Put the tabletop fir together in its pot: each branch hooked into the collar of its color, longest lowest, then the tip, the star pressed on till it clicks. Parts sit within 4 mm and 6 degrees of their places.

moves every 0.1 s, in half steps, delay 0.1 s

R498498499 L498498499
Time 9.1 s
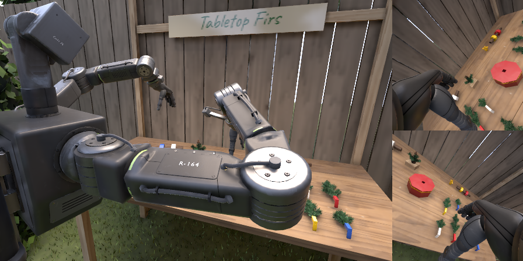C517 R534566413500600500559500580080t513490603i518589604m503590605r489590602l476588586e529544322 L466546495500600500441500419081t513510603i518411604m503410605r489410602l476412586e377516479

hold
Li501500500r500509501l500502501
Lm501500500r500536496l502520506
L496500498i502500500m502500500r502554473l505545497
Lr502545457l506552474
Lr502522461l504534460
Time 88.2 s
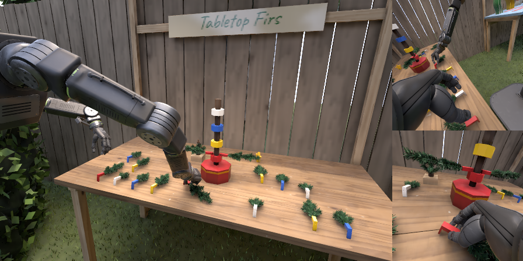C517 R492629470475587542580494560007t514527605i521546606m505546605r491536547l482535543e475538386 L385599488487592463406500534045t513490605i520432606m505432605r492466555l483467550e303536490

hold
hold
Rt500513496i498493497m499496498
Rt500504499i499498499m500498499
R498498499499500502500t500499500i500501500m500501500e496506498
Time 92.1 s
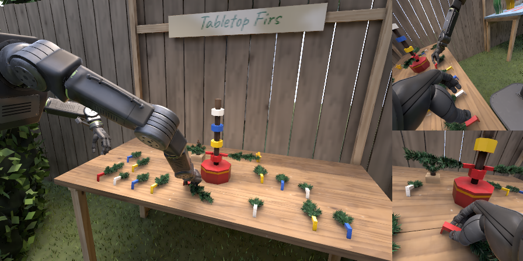C517 R491629470468586540578500562007t512529605i520548606m505549605r492534548l482534544e475539386 L385600489487592463406500534045t513490605i520432606m505432605r492466555l483467550e304537489

R504450502498506499500 L493554527
R513438501496516498500 L493562532
R520436499493526497500 L495564533e548522487
R528438501490536498500 L495556528
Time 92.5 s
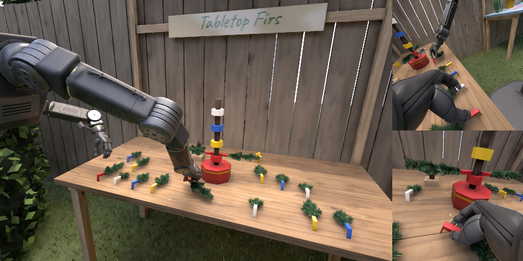C517 R492622471470586541581500558007t512529605i520548606m505549605r492535548l482534543e479531386 L384608493486592463406500535045t513490605i520432606m505432605r492466555l483467550e310541487

R532440500487544499500 L495546524502502501500
R537442500487548499500 L497528514
R539442501487550499500
R539442501486550498500 L497506501
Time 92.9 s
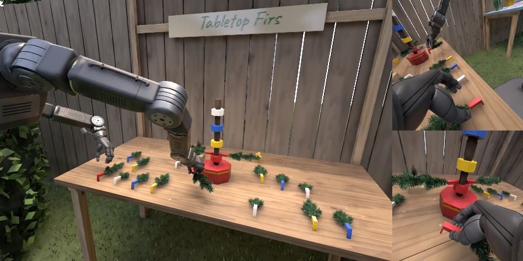C517 R498612471481589542592502538007t512529605i520548606m505549605r492535548l482534543e482523388 L384615497486592463406500535045t513490605i520432606m505432605r492466555l483467550e315543486

R540442503486550498500
R539442505486550498500
R541444506486550497500
R540444508488550497500
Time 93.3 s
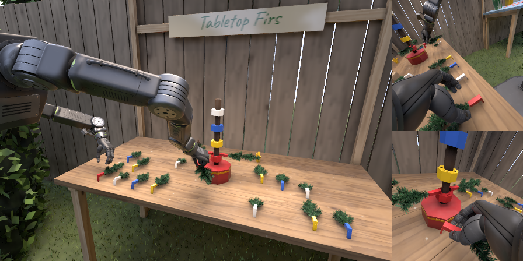C517 R506604471492592539599503512007t512529605i520548606m505549605r492535548l482534543e483519390 L384615497485592463407499536045t513490605i520432606m505432605r492466555l483467550e315543486

R540444508488550497500
R540444508488550497500
R541446510488548497500
R536460517488544497500
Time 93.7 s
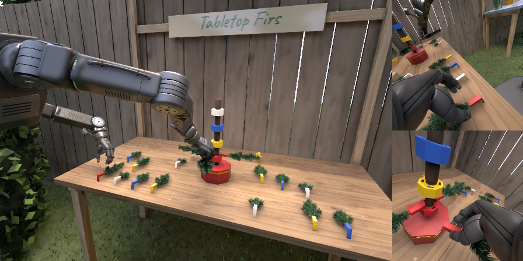C517 R513596472503594534599502485007t512529605i520548606m505549605r492535548l482534543e482518395 L384616497485592463407499536045t513490605i520432606m505432605r492466555l483467550e315543486

R533476524490536498500
R526496530494524498500
R519510532496514498500
R510512523
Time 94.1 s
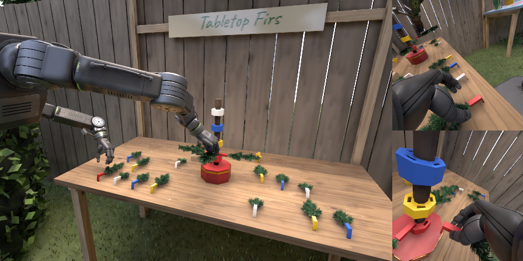C517 R518593476509596528594500467007t512529605i520548606m505549605r492535548l482534543e480520404 L384616497485592463407499536045t513490605i520432606m505432605r492466555l483467550e315543486

hold
hold
hold
hold
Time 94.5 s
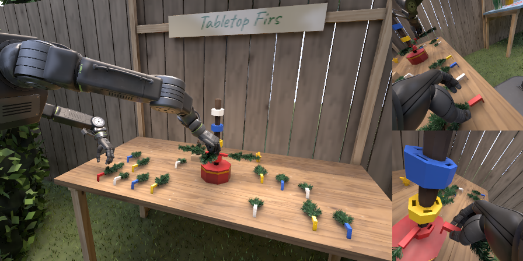C517 R519594478510596527594500465007t512529605i520548606m505549605r492535548l482534543e479521406 L384615497485592464407499536045t513490605i520432606m505432605r492466555l483467550e315543486

hold
R501496513501504498500 L499512491t500495500i500505500m500505500
R506496526502508496500 L500528485500498500500
R508496538500510496500 L501544477i500505500m500505500
R509496541500510496500 L500550474t500496500i500506500m500505500
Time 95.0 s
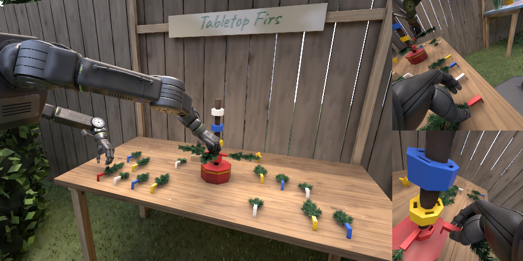C517 R520594481512595527593499463007t512529605i520548606m505549605r492535548l482534543e478522410 L384618496485592463406499535037t513486605i520436606m505436605r492466555l483467550e316545485

R505500530500508496500 L497550475t500496500i500506500m500505500
R502506516 L495546476t500496500i500506500m500505500
R498514504 L493538480t500495500i500506500m500505500
R498520499 L493530484t500495500i500506500m500505500
